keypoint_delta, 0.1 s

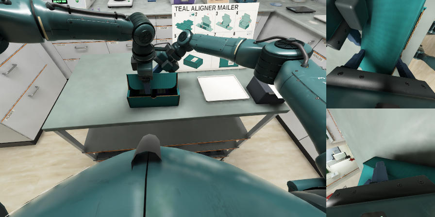R -53 380 493, -70 72 -6, 71 70 6, 0. L -62 346 410, -2 98 18, 7 18 -98, 86. Base. Head -5 52. Camera 1322, 0 79 62, 100 0 0

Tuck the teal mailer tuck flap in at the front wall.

R503507498498498503498499502 L499509517501491473505517467 B500500500 E500500
